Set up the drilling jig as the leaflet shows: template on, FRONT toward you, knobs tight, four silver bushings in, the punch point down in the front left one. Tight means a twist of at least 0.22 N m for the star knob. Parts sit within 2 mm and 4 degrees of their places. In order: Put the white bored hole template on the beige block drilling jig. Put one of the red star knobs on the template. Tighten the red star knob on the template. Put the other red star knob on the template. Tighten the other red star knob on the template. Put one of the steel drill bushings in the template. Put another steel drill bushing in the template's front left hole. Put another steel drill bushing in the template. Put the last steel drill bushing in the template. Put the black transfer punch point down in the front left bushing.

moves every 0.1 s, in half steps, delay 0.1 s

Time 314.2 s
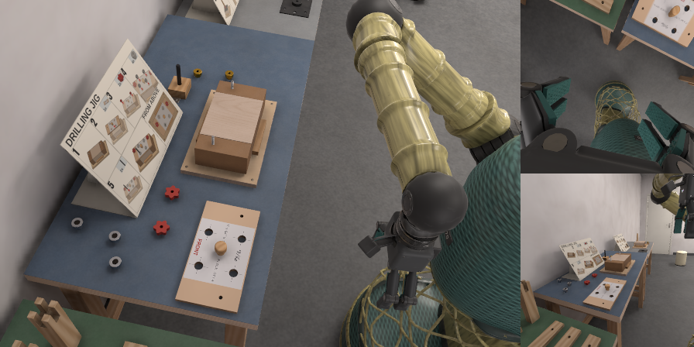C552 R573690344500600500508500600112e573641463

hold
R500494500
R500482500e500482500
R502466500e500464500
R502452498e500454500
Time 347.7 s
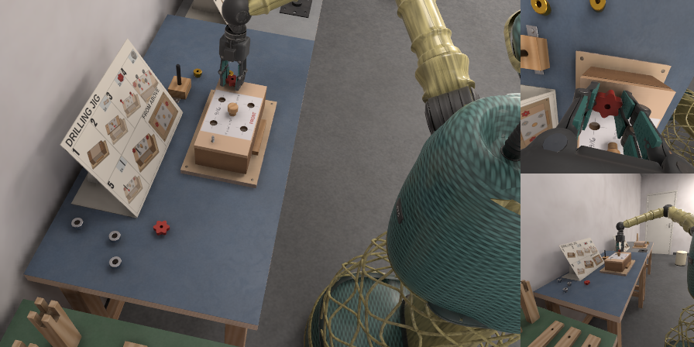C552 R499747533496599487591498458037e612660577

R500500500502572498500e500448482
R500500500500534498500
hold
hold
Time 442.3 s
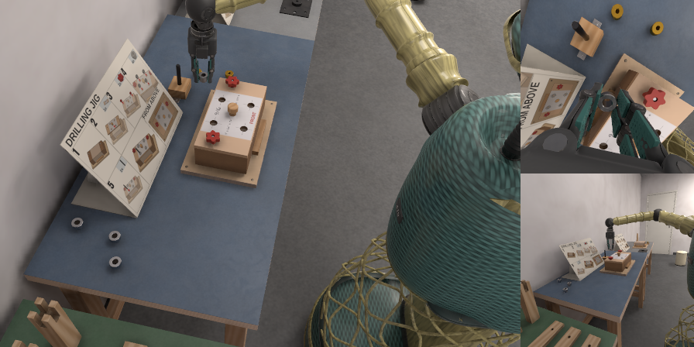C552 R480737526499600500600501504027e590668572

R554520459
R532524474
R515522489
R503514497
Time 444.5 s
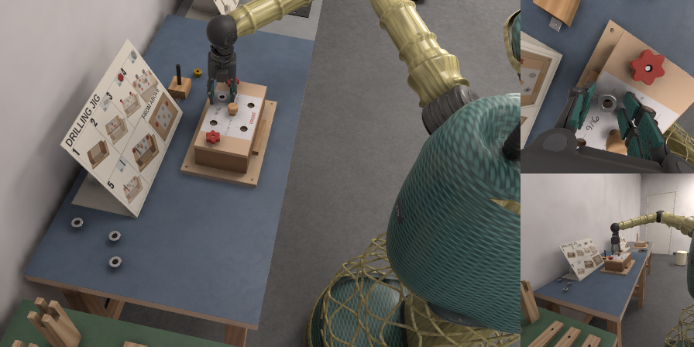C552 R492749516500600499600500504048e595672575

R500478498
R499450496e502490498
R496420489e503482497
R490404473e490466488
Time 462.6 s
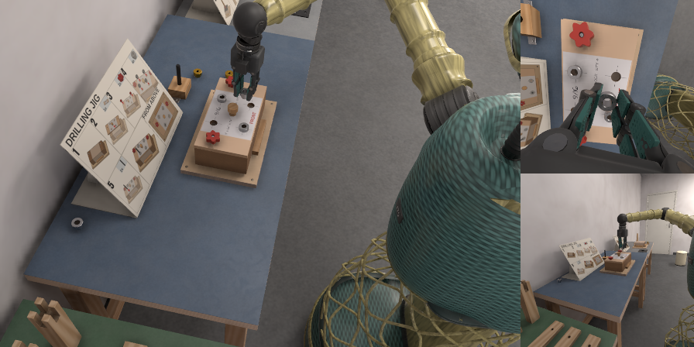C552 R511732507500600499593500463026e608668578

R510546512
R503528503
R502512498
hold
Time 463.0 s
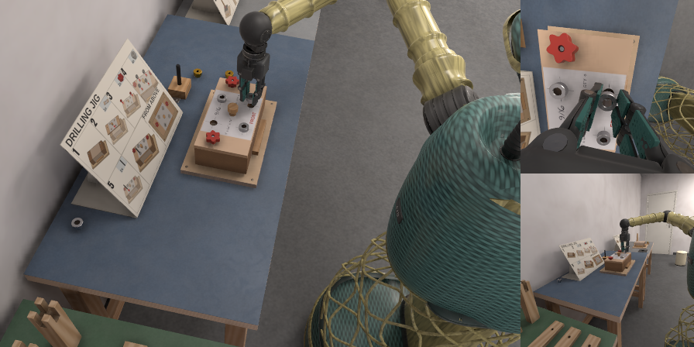C552 R514742512500600500592500462026e612673580

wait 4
R500498498
hold
hold
R500504498
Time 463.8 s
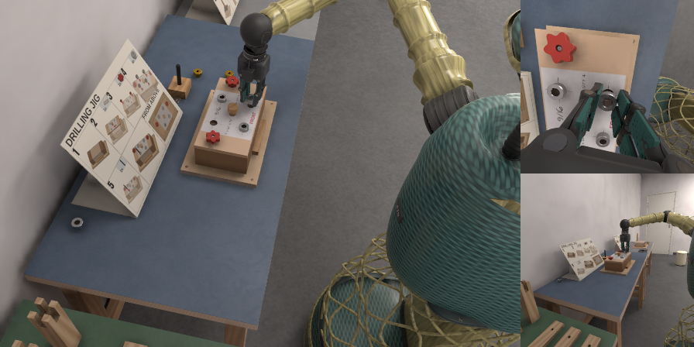C552 R514742511500600500592500461026e612673580

R500508498498500502500
R500512498
R500514500
R500516500
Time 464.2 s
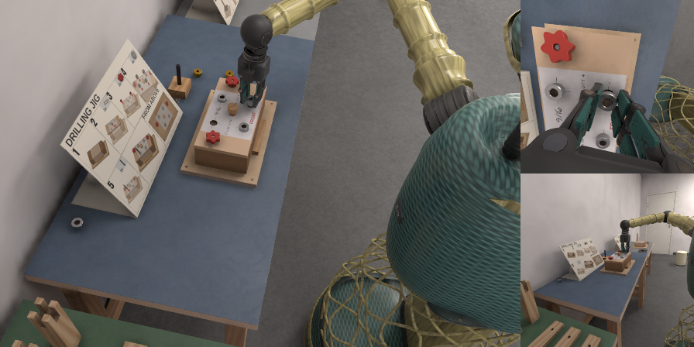C552 R514744511500600499592500461026e612674580

R500518498
R500516498
R498510498e498508502
hold
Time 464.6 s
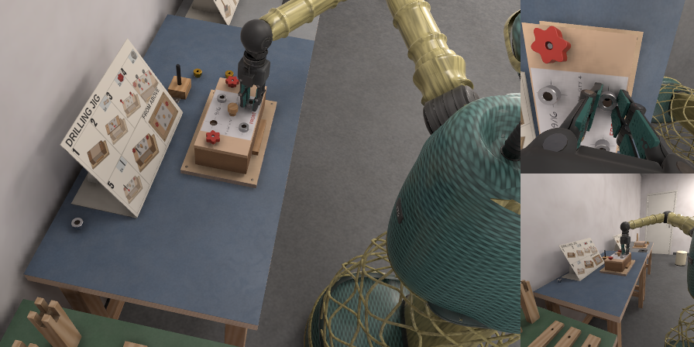C552 R515748511500600499592500461026e612674580

R500500498
hold
hold
R500502498500500500521
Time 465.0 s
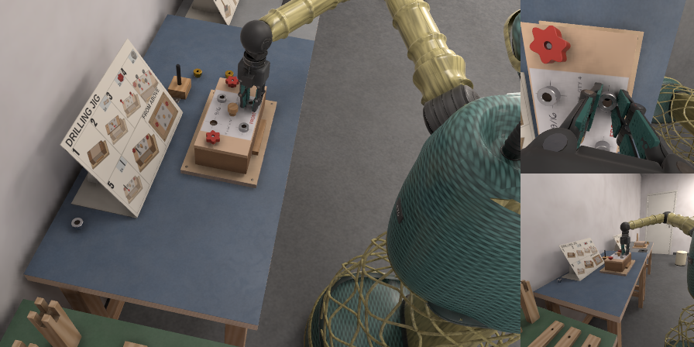C552 R515748511500600499592500461026e612675580

hold
hold
hold
R500490500
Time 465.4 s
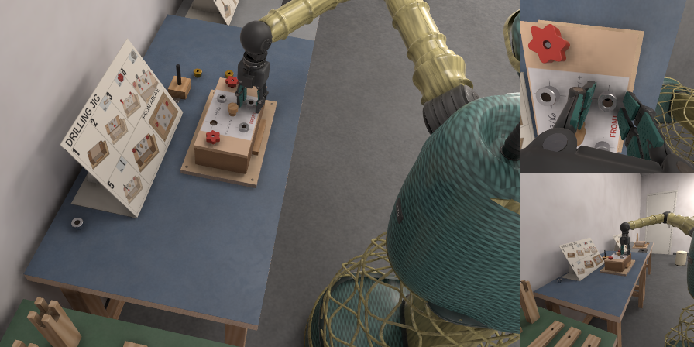C552 R514748511500600499592500461048e612675580

R498476500
R498450498
R497420493
R491396486e494466490
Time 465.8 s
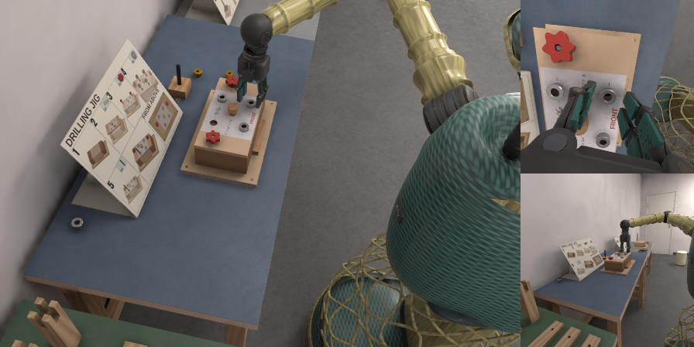C552 R514741511500600499592500461048e612674580

R485386476502498500500e479456483
R470394460502494498500
R452410440502490498500
R438444419502488498500
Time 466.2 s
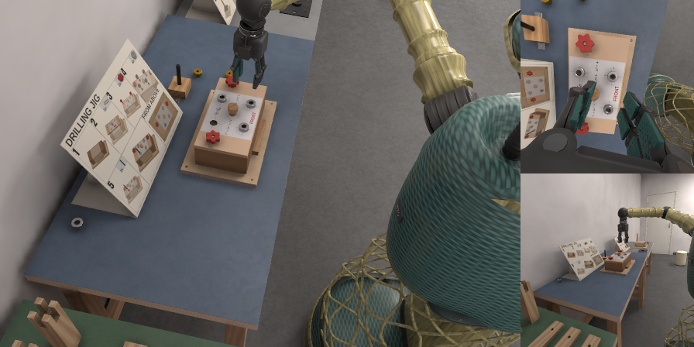C552 R509718505500600500593500464048e608664577

R429482406502488500500e403438439
R425516403502486500500e396456436
R427534406502486500500e396468434
R427542404502486502500e397476430
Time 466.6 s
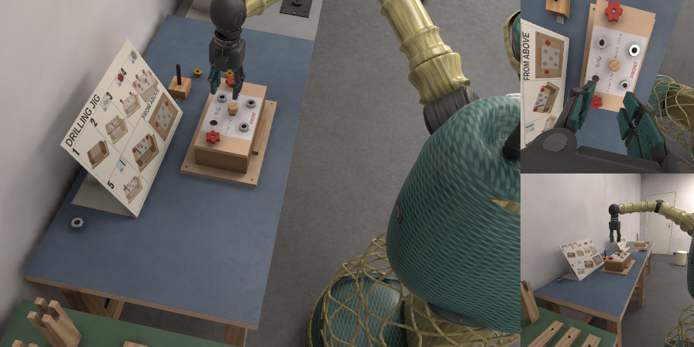C552 R494715486500600502596500473048e588650564

R428542402502486502500e400486426
R427542404502486502500e403492423
R427542406502486502500e405498419
R427542406500486500500e408504418
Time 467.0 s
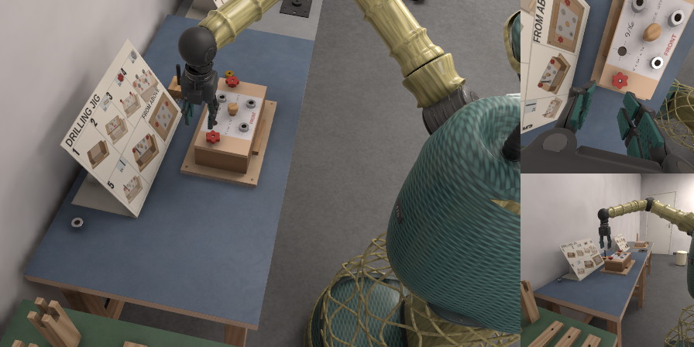C552 R478724466500600504599501483048e565645547

R427544406500486500500e411512414
R427544406502488502500e415516411
R427544406502488502500e420522408
R425542405502486502500e423526405
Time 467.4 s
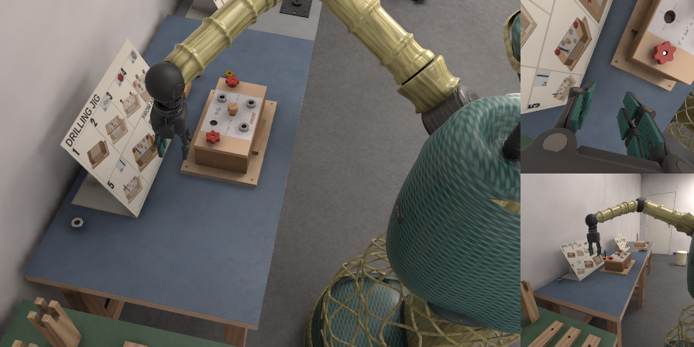C552 R462732445500600505600500493048e545647528

R424542407502486502500e428530402
R422540409502486502500e432534399
R419540412502486502500e437542398
R412540419502488502500e442548395
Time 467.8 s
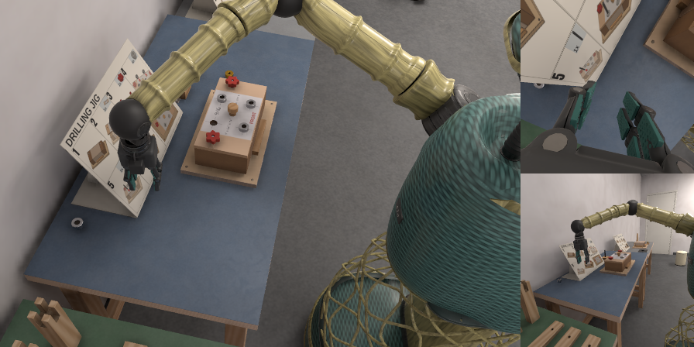C552 R445741426500600507600500504048e529653506

R403538429502488502500e446554392
R393530447502490502500e452560393
R383522472502494502500e460566397
R382520494e467568400
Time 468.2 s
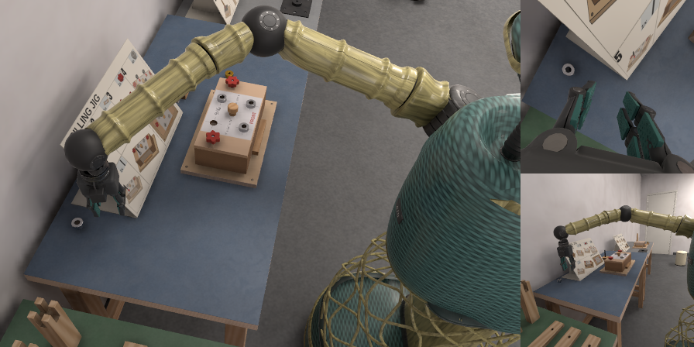C552 R423747412500600508599499511048e517665483

R391526510e474570404
R412536517e482568416
R444548514e488560442
R471550510e492548472
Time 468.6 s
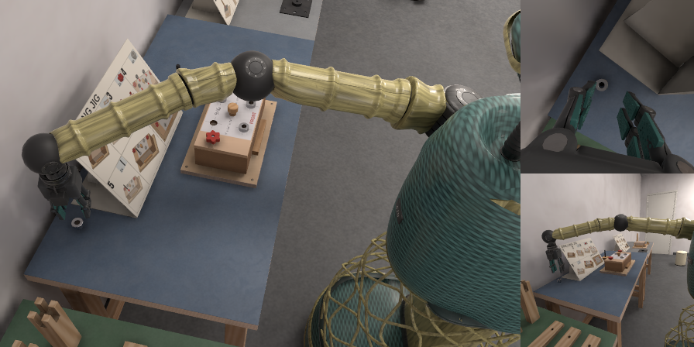C552 R402754414500600507599499512048e511681461

R488540508
R497524503
hold
R500502502
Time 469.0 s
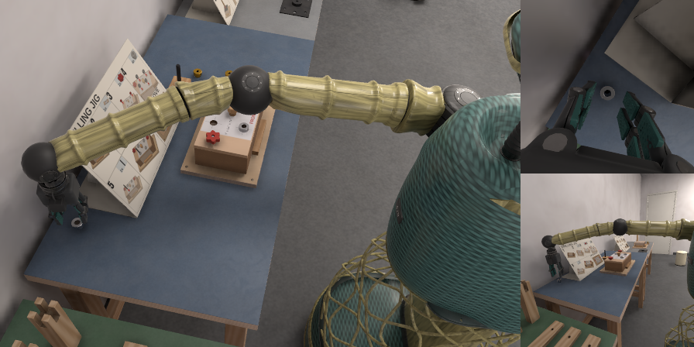C552 R400761414499600508599500512048e510688457

hold
hold
hold
hold
R502500500
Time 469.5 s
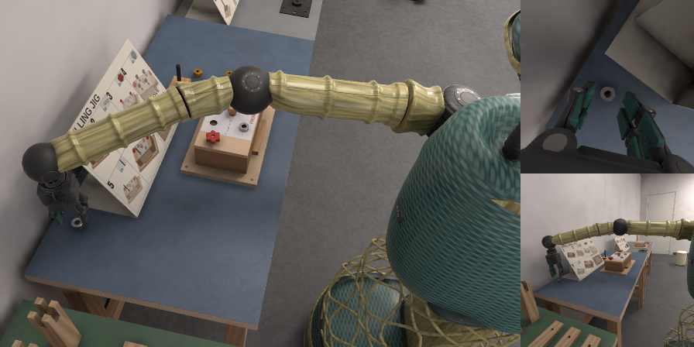C552 R400761415499600508599500512048e510688457

hold
hold
R500500500500498500500
hold
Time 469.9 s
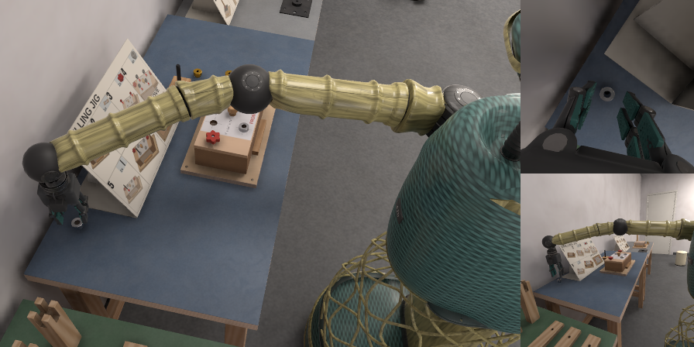C552 R400761415499600508599500512048e510688457

hold
R502510500
R502524500
R502536500
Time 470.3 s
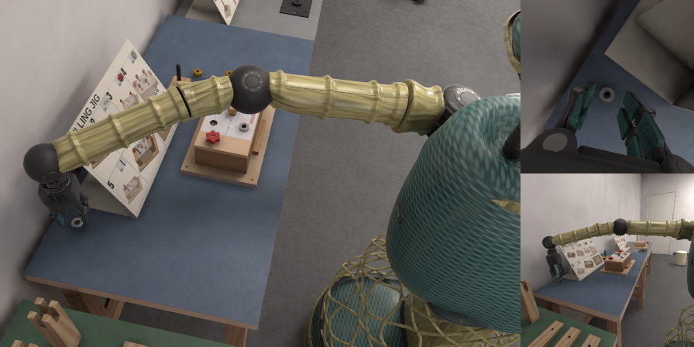C552 R400763415499600508599500512048e510688458

R500540500
R500532498
R500520498
R500510500
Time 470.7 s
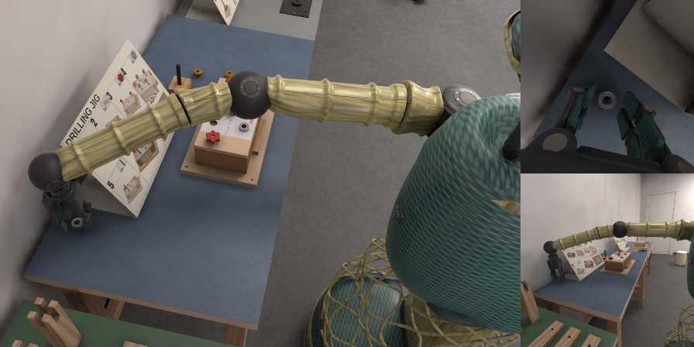C552 R400770415499600508599500512048e510692457

hold
hold
hold
R500498500502500500460
R500500500502500500460
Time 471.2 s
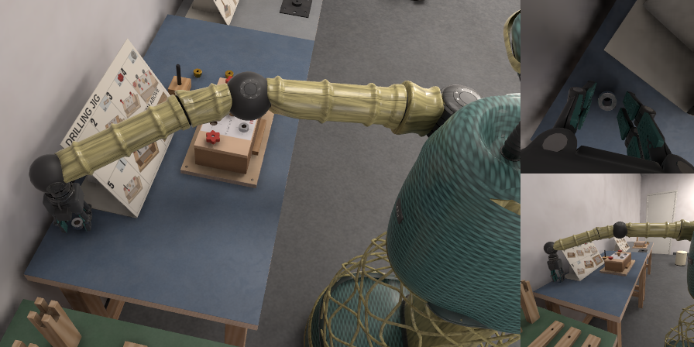C552 R400771415499600508599500512048e509693457

R500500498500500500460
R502500500500500500473
hold
R500500500
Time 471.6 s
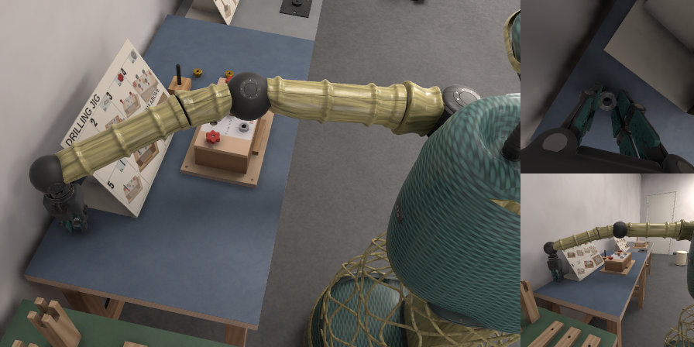C552 R400771415499600509599500512027e510692457

R500492498
R500478498
R504452499
R513420499e505452524
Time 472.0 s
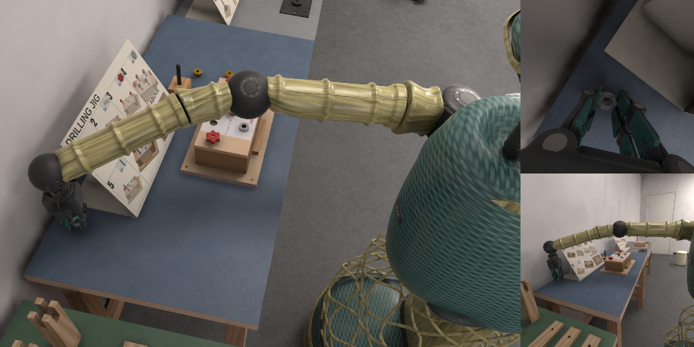C552 R400768415499600509599500513027e510691457

R530400494e509432543
R560404489
R589426487498500498500
R610458494498498498500e530424597
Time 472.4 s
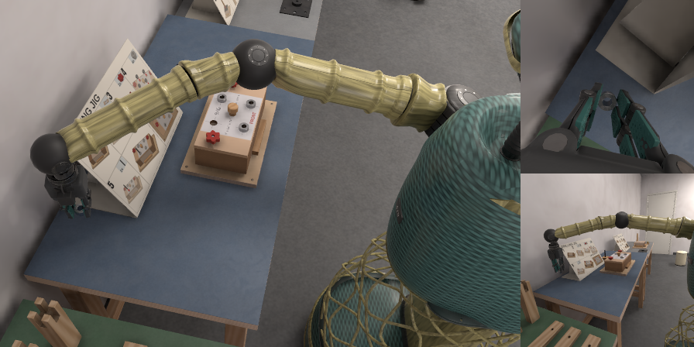C552 R409749413497600509599501513026e512676466

R616482512498496498500e534440604
R612490541499494496500e539450609
R604484568499492496500e546456615
R596482585499490496500e553462619
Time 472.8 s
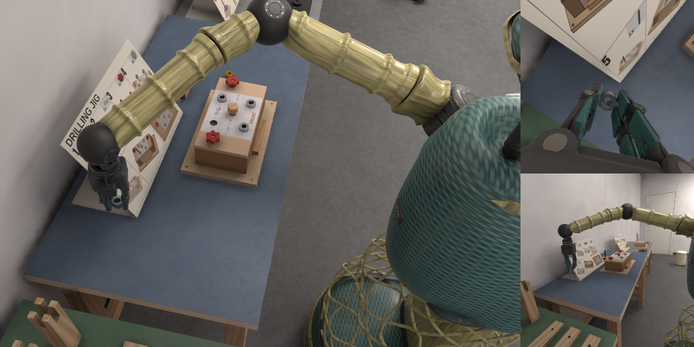C552 R434744418497600509599501516026e520661488

R587482595499488496500e558470616
R578480601499488496500e563476612
R572480606501488496500e568484609
R570480608500488498500e571488606
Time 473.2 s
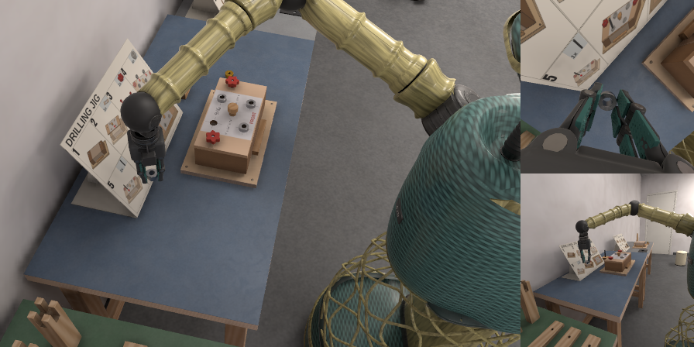C552 R452740438497600508597501525026e533654514

R570482608500488498500e575494603
R570480608500488498500e581496598
R570482608501488496500e585502595
R570482608501488496500e588508591
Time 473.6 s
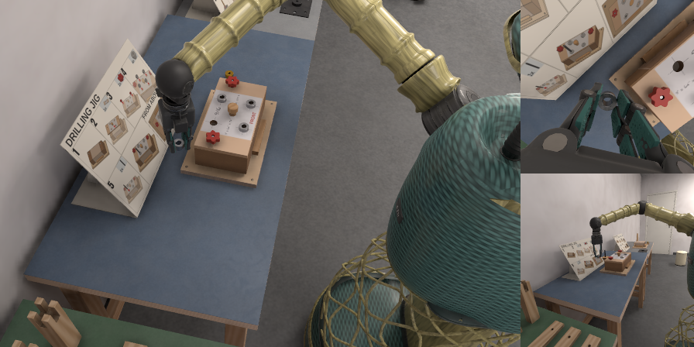C552 R467736461496600507594501534026e550652537

R568486608500486498500e591516588
R565496603500488498500e590522582
R558510589500490498500e577528567
R542528567502492498500e555528547
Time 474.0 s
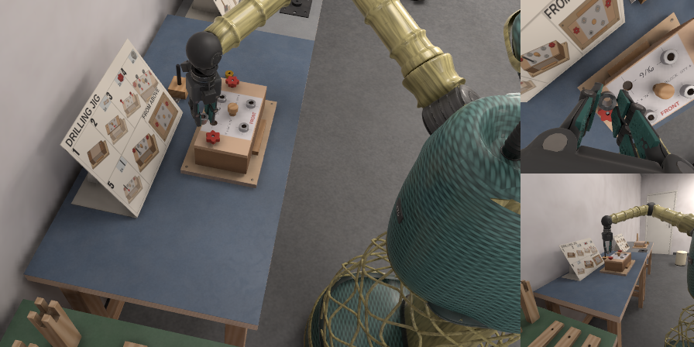C552 R482734483496600506590501543026e570655556

R527536543502494498500e532526530
R512532519
R505522505
hold
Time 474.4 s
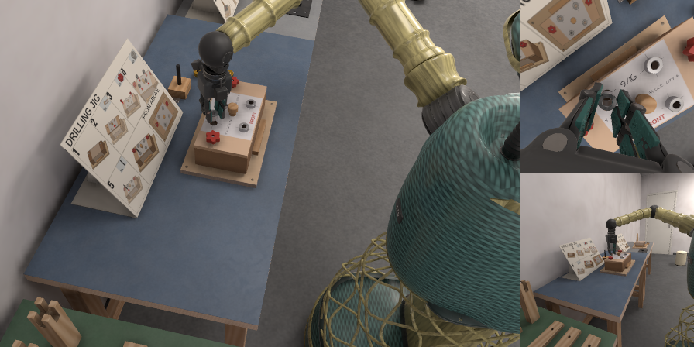C552 R487741491496600507589500546027e578660563

hold
hold
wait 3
R498500498
hold
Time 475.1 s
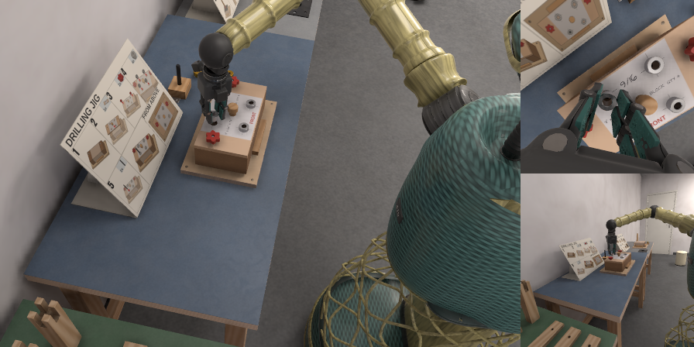C552 R487741491496600507589500546026e578660563

hold
R500498498
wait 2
R502502498
R502508498
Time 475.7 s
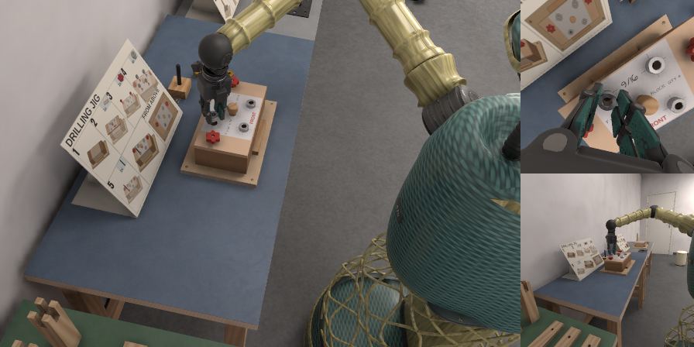C552 R487741491496600507589500546026e578660563

R502512498
R500514498
R500516498
R500518498
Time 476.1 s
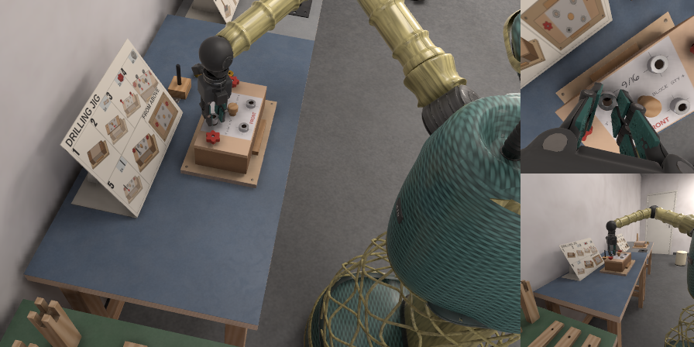C552 R487744491496600507589500546026e578661563

R500516498
R500512500
hold
hold
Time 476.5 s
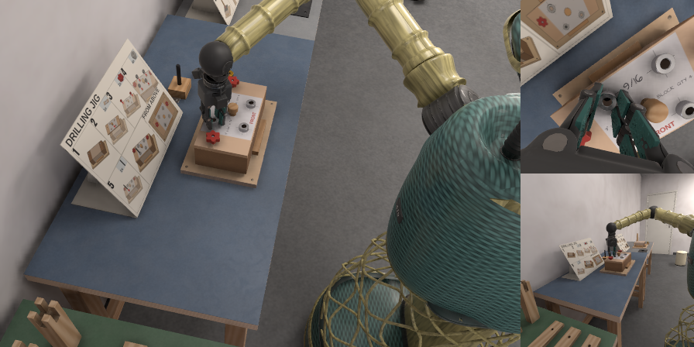C552 R487747491496600507589500546027e577662563

R500502498498500500517
hold
R500500500500500500500
hold
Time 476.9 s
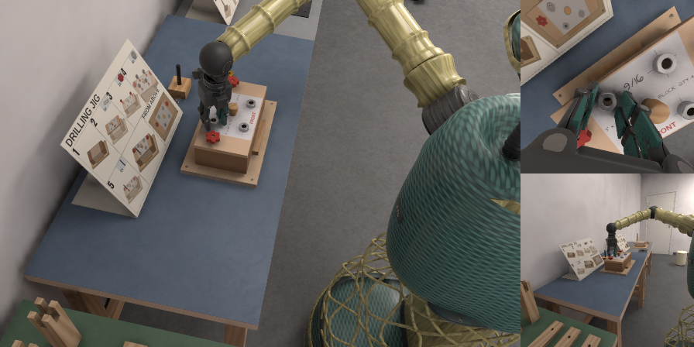C552 R487748491496600506589500546044e577662563

R500492498
R500478500e505500503
R494458509
R483438531
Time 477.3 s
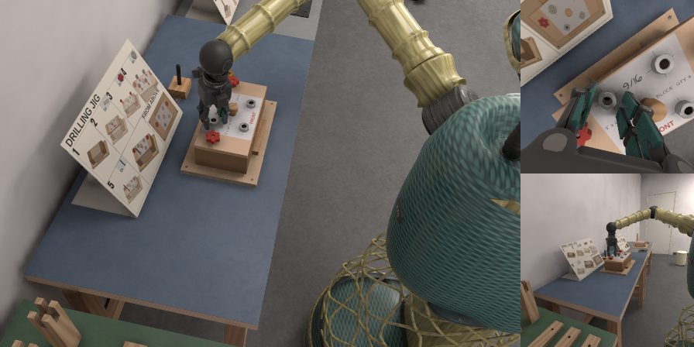C552 R487746491496600507589500546044e578662564

R469430557498500500500
R453446584497500497500e518504512
R444470604497500497500e510514510
R438492613497500497500e503516507
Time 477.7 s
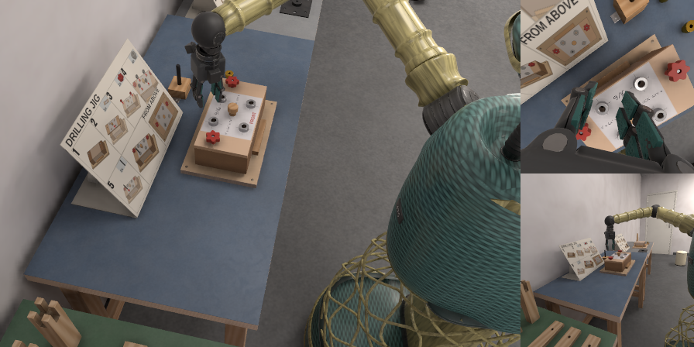C552 R481733503497600505589501546044e582660565

R437502615e495518503
R438506613498500500500e486518499
R438510611496500499500e480518496
R441516608e472514490
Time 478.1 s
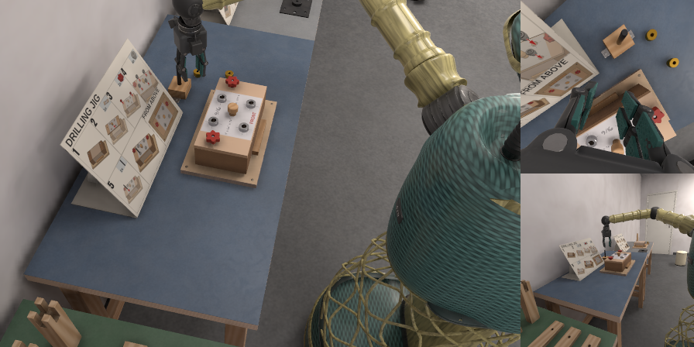C552 R467732528499600502589500546044e581664566

R448520595500500500500e472518490
R461526571500500500500
R473530547
R487528522502500500500
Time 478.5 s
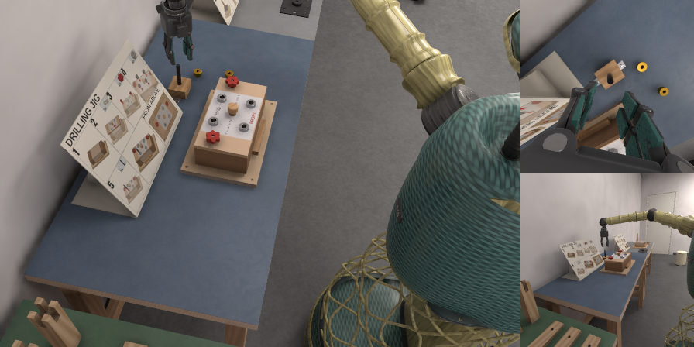C552 R457736549500600499589500546044e575668564

R497522503
R500510498
hold
hold
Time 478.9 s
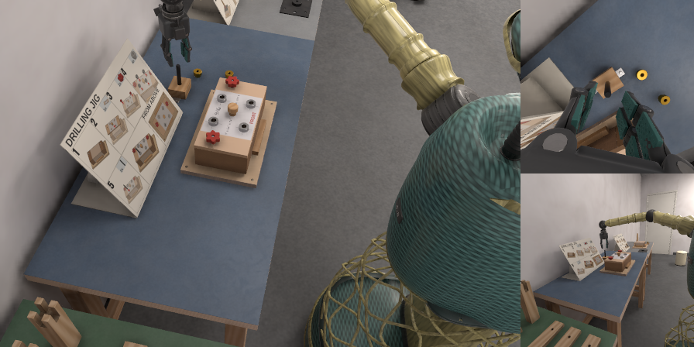C552 R455741552500600499589500546044e573669563

R500516500
R500532500
R500546500
R500548498e497522503
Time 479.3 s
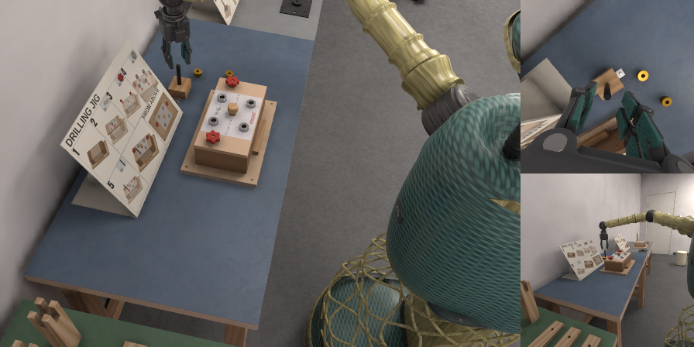C552 R455745552500600500589500546044e573670563

R500538498
R500522498
R501510496
hold
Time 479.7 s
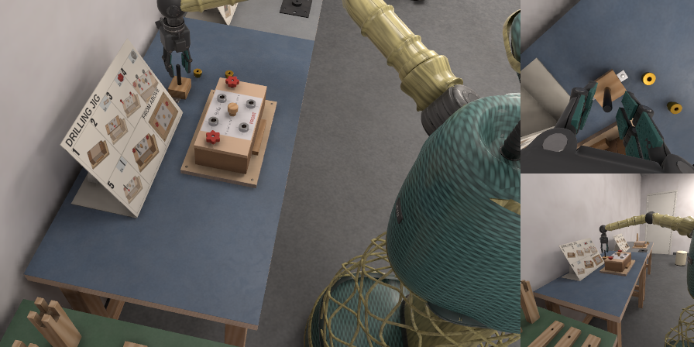C552 R455753552500600500589500546044e572674564

hold
hold
R500498500500502500460
R500498498500502500460
